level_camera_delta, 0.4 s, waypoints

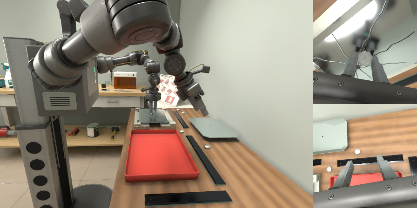R 177 162 542, 56 82 12, 21 0 -98, 54. L -12 303 962, 0 100 -1, 64 1 77, 30. Base. Camera 366, 1 26 97, 100 -4 0

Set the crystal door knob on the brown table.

R500500500 L513466521500499500490 B500500500
